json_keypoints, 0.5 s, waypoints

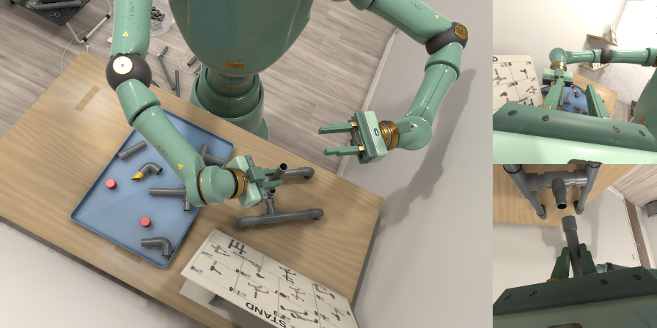R 541 110 191, -32 80 -51, -93 -38 -1, 19. L 490 202 315, 17 -98 0, -98 -17 0, 42. Base. Camera 802 -47 921, -37 11 -92, -3 99 12
{"right": {"points": [579.3, 14.2, 252.8, 559.5, 117.4, 191.4, 522.9, 102.5, 191.0]}, "left": {"points": [469.0, 320.6, 315.6, 459.2, 197.0, 315.2, 520.2, 207.7, 315.4]}, "base": [0.0, 0.0, 0.000]}

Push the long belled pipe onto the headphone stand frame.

{"right": {"points": [578.8, 20.4, 232.5, 552.5, 121.5, 172.6, 533.4, 114.7, 172.9]}, "left": {"points": [469.0, 319.9, 315.7, 459.2, 196.4, 315.3, 520.2, 207.1, 315.6]}}
